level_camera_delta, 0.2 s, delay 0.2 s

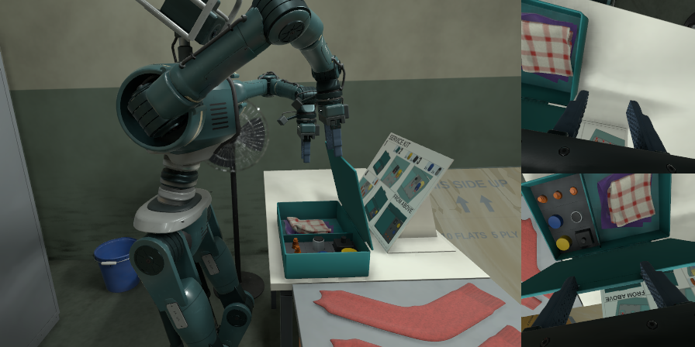R 194 200 906, 13 99 0, -2 0 100, 80. L 148 283 1151, 0 100 0, -1 0 100, 50. Base. Camera 1309, -1 28 96, 100 3 0

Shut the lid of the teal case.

R425537497501500495497 L500500500 B500500500
